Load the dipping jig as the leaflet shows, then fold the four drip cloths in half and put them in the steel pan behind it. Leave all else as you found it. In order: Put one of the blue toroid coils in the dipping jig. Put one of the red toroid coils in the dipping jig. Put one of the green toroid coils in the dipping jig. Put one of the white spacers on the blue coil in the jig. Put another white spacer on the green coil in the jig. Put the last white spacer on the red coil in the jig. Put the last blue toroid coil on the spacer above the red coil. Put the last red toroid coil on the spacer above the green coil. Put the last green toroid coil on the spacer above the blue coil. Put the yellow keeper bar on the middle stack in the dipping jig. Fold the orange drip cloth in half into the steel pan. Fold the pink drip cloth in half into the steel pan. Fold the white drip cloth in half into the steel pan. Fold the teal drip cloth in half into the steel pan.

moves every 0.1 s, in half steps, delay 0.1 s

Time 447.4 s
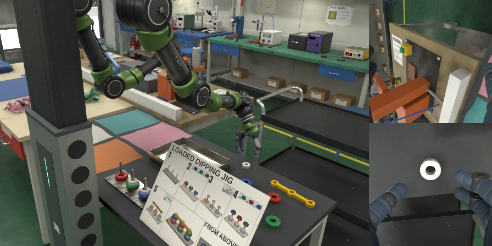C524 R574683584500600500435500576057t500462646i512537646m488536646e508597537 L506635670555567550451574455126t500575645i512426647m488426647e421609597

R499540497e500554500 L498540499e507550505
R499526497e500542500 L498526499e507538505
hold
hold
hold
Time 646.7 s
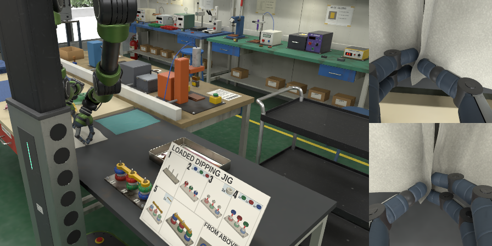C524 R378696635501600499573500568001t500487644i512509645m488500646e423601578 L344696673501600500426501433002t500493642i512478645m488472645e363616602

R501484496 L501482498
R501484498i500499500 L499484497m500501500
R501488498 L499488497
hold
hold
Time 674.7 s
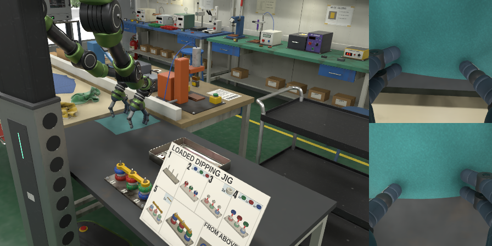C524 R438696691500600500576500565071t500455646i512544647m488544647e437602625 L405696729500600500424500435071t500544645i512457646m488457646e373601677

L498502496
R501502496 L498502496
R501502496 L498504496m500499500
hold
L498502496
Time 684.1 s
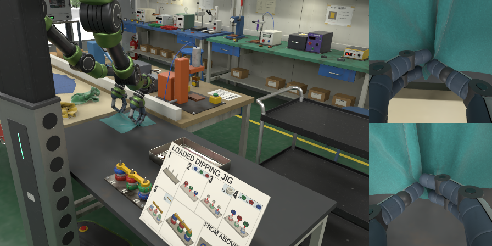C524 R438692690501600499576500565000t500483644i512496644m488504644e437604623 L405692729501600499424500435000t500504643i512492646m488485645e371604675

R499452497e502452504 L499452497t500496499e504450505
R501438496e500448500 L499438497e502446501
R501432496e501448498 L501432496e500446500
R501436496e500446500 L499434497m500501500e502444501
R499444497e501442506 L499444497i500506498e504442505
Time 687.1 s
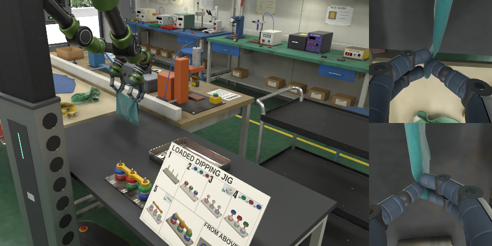C524 R438659690501600499576500565000t500483643i512496644m488503644e437571622 L405659729501600499424500435000t500504644i512492647m488487645e371571675

hold
hold
hold
hold
hold
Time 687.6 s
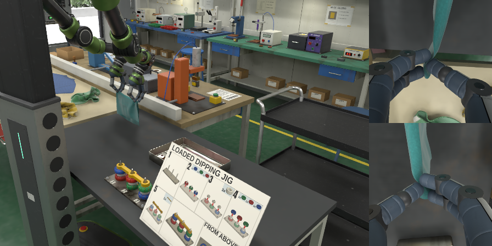C524 R438659690501600499576500565000t500483643i512496644m488503644e437571622 L405659729501600499424500435000t500504644i512492647m488487645e371571675

hold
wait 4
R503494495504500498500 L502494494504500498500
R507492493509498494500 L507490490509498494500
R515486489514498487500 L512486486512498489500
R520482485516496484500 L517482483516498484500
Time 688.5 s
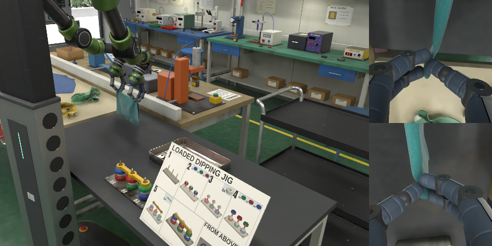C524 R439658690503600502576497565000t500483643i512496644m488503644e436573620 L405658729503600502425504435000t500504644i512492647m488487645e370573673

R526478479519496479500 L523478477519498479500
R533476477521496476500 L527476472521496476500
R535476473520496478500 L532476468520496478500
R539478471518496481500 L533476467518496481500
R540480470514496483500 L535478463516496484500
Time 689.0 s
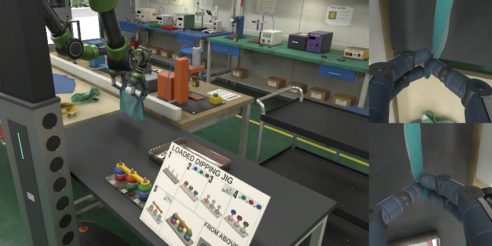C524 R445654687517597516572477566000t500483643i512496644m488503644e434583606 L411654724517597516428523435000t500504644i512492647m488487645e362583660

R543482466513496485500 L536482462513496485500
R544484465512496486500 L537484460512496486500
R545484463512496486500 L538484458512496486500
R544484460511496488500 L540484457511496488500
R547484460511496488500 L541484455511496488500
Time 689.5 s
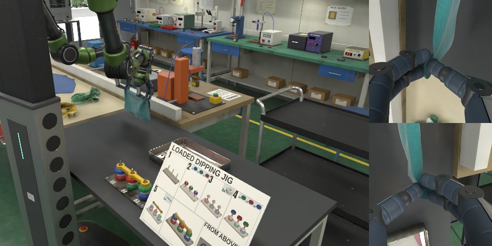C524 R455651680526593525567464565000t500483643i512496644m488503644e433588594 L419651717526593526433536435000t500504644i512492647m488487645e359587650

R546486459510496490500 L542484454510496490500
R548486458508496491500 L542486454508496491500
R548488458508498491500 L543488452507496493500
R547490457507498493500 L543488452507496493500
R545490456506496492500 L541490451507496493500
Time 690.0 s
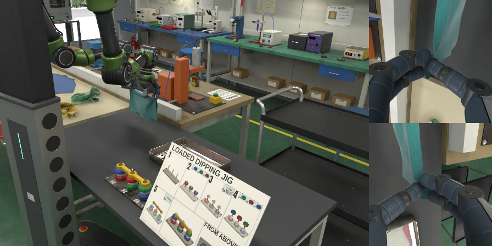C524 R465648672531589532562455564000t500483643i512496644m488503644e433591584 L428648708531589532437545436000t500504644i512492647m488487645e357589644

R545490456505496493500 L541492451506496495500
R545492456505496493500 L540492450505496493500
R545494456 L540492452503496495500
R545496456503498495500 L539496451503496495500
R542496456502496497500 L539496451
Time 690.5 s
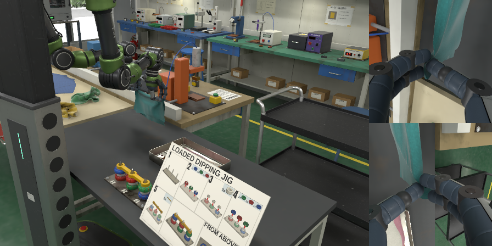C524 R474646664534587536559450564000t500483643i512496644m488503644e432593576 L437646698533587537441550436000t500504644i512492647m488487645e357590640

R542498456502496497500 L539498451502498497500
R542498456 L537498453501496498500
R542498456502498497500 L537498453501496498500
R542498456 L537496453501496498500
R541496458502496497500 L539496451
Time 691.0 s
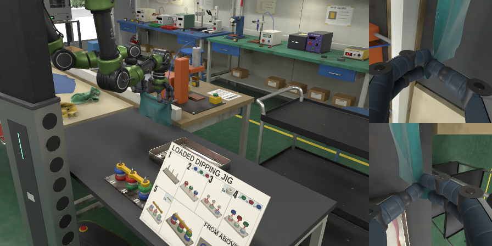C524 R484646655534586539557448564000t500483643i512496644m488503644e431594570 L445646688533586539443551435000t500504644i512492647m488487645e360590637

R540496457 L537498453502498497500
R541498455501496498500 L537498453
R542498456 L536498452501498498500
R542498456501496498500 L539498451501496498500
R541498458 L539498451
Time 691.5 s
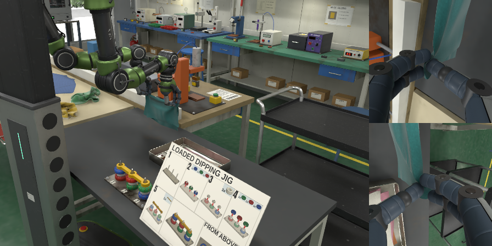C524 R493646646534585540555447565000t500483643i512496644m488503644e430594567 L453646679534585541445553435000t500504644i512492647m488487645e363589635

R540498457501498498500 L539498451501496498500
R541498455501498498500 L536498452
R541498455501498498500 L537498453501498498500
R541498455501498498500 L537498453501498498500
R541498455501498498500 L537498453
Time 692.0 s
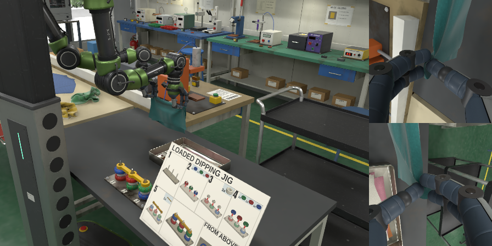C524 R502646637534584542553446566000t500483643i512496644m488503644e430594565 L462646669533584542447554434000t500504644i512492647m488487645e369588633

R541498455501498498500 L537498453501498498500
R541498455 L539496451
R540498457500498500500 L536498452500496500500
R536498462498498499500 L532498457
R531498466 L528498463
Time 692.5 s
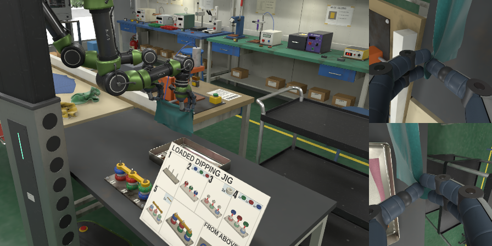C524 R511646628533584543552446566000t500483643i512496644m488503644e431594565 L470645659533584544449555434000t500504644i512492647m488487645e375585631

R523498474499498497500 L522498472
R516496480 L515498479
R508496488500498500500 L506498487
hold
hold
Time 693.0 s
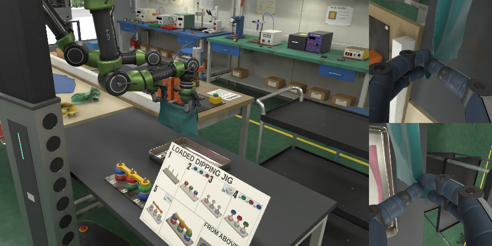C524 R515646624533584543550445567000t500483643i512496644m488503644e432594565 L474645654532584544449554433000t500504644i512492647m488487645e379583630

L498498499
hold
hold
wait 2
R494498501 L494500501
hold
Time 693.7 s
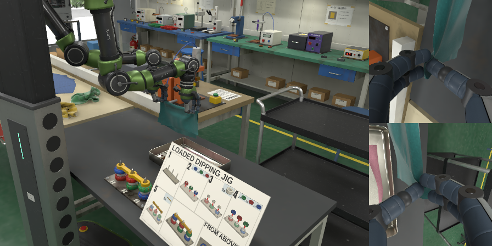C524 R515646624533584543551446567000t500483643i512496644m488503644e433594565 L475645654532584544449554433000t500504644i512492647m488487645e380583630

hold
L496498502
R497498501
L497498501
hold
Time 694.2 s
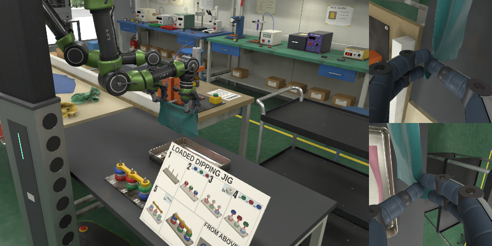C524 R515646624533584543551446567000t500483643i512496644m488503644e432594565 L474646655533584544449554433000t500504644i512492647m488487645e379583630

hold
hold
hold
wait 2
B499496498
B498486492
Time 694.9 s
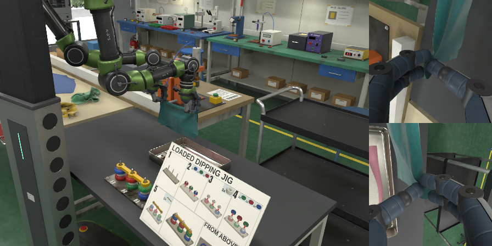C524 R515646624533584543551446567000t500483643i512496644m488503644e432594565 L474646655533584544449554433000t500504644i512492647m488487645e379583630

B495473484
B493461477
B491453472
B491451471
B491455473
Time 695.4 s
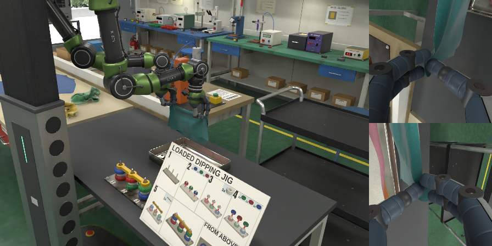C524 R528645604536584541555446564000t500483643i512496644m488503644e442594550 L489646637535584541445554437000t500504644i512492647m488487645e394583618

B493465479
B496478487
hold
hold
hold
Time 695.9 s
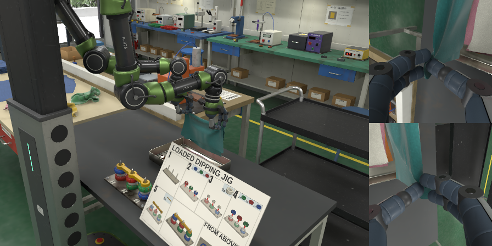C524 R542646581538584539559446560000t500483643i512496644m488503644e452594534 L505646616538584539441554441000t500504644i512492647m488487645e407583605

hold
hold
hold
hold
hold
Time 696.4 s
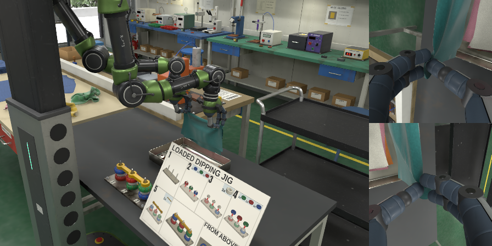C524 R541646582538584539559446560000t500483643i512496644m488503644e452594535 L504646618538584539441554440000t500504644i512492647m488487645e407583605

hold
hold
hold
hold
hold
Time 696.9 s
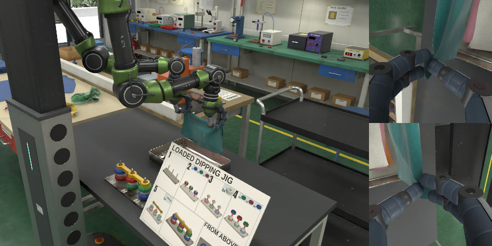C524 R541645583538584539559446560000t500483643i512496644m488503644e452594535 L504646618538584539441554440000t500504644i512492647m488487645e407583605

R498502499 L498504499
R497504501 L497510501
R496510499 L494520501498500499500
R496514499 L496526499
R495520497499500502500 L496534499497500501500
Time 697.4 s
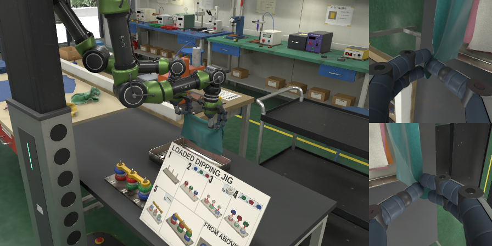C524 R541646582538584539559446560000t500483643i512496644m488503644e452594535 L505647618538584539441554440000t500504644i512492647m488487645e407583605

R495524497 L497540498
R495526494498502503500 L496542495498500503500
R495528494496502502500 L495544494498500503500
R493530493495502504500 L493542495496502502500
R492532494 L493540495495502504500
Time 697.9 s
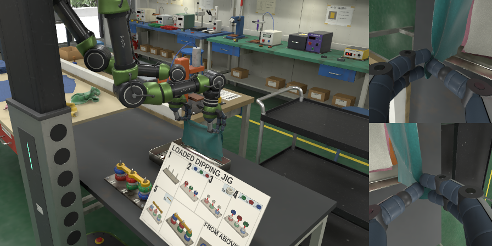C524 R541652581537585538560447560000t500483643i512496644m488503644e452594535 L504656617537585538440553439000t500504644i512492647m488487645e409582605

R490534493495502504500 L493536495495502504500
R488534492494502505500 L492536494494502505500
R486534488493502507500 L488534492493502507500
R484534484492502509500 L488534489493504507500
R483534483492502509500 L485530487492502509500
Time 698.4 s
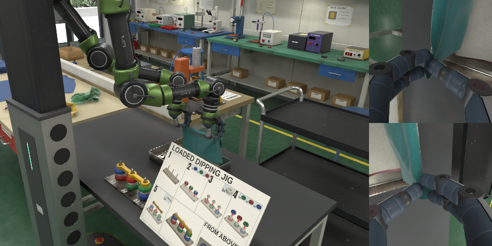C524 R539659580534588534562452562000t500483643i512496644m488503644e453594535 L503664616534588534438548438000t500504644i512492647m488487645e412580606

R481534482492502509500 L483530486492502509500
R478534482493502507500 L481528485492502509500
R478532482493502507500 L480526484493502507500
R476532481493502507500 L478526482493502507500
R476530481493500507500 L476524481493500507500
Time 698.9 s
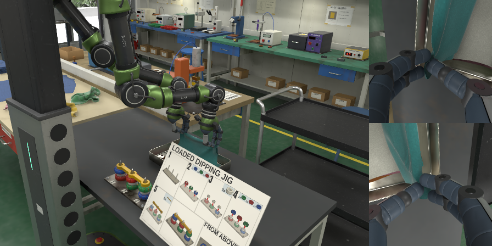C524 R536667576530591528566459563000t500483643i512496644m488503644e453594535 L500671613529591528434541437000t500504644i512492647m488487645e416577606

R475530480493500507500 L476524481493500507500
R475530480493500507500 L476522481493500507500
R475528480494502505500 L476522481494500505500
R475528480494502505500 L475522480494500505500
R476526479494500505500 L475522480494502505500
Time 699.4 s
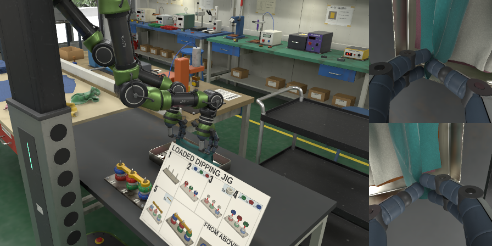C524 R531673572525594524568466565000t500483643i512496644m488503644e453594535 L496676609525594524432534435000t500504644i512492647m488487645e418576606

R476526479495500507500 L475522480494502505500
R474526477495500507500 L475522480494502505500
R475526480495502507500 L475520480494500505500
R475522480 L476518481
R478518482496502502500 L480514484498500503500
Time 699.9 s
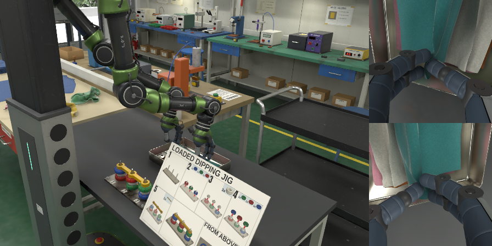C524 R526679567521596520570471566000t500483643i512496644m488503644e451594534 L491681605521596519430529435000t500504644i512492647m488487645e419575605

R483514486496500502500 L483510486498500503500
R485510490 L485506490
R490506493 L490504493
hold
hold
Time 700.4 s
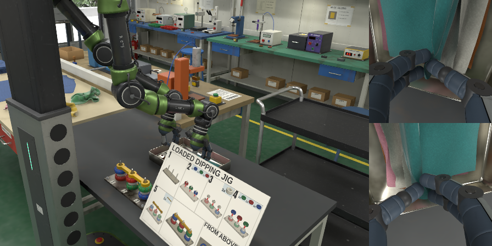C524 R523683565519597518571474566000t500483643i512496644m488503644e450594534 L488684602519597518430526434000t500504644i512492647m488487645e419575604

hold
hold
R502492504 L499492504
R505488506501500498500 L504488508501502498500
R511478512502500497500 L508480513502502497500
R515472517505500496500 L513476516503500495500
